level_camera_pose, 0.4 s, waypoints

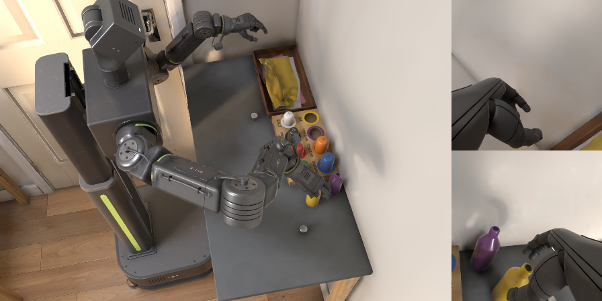R 194 1218 606, 23 97 8, 77 -13 -62, 53, tips 12 7 104, 20 72 105, 5 72 105, -8 34 55, -18 32 49. L 46 1115 1137, 61 79 11, -78 62 -14, 17, tips 12 -19 105, 13 -61 106, 5 -36 62, -8 -34 55, -18 -33 50. Base. Camera 1311, -5 85 52, 100 6 0
R548804402523597508577487438053t500500500i500500500m500500500r500500500l500500500 L512779534561579511422562486017t500500500i500500500m500500500r500500500l500500500 B500500500

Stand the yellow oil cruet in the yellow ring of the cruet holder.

R548812402523597508577487438053r500500499 L512779534560579511422562486017i500499501m500500499r500500499l500500499
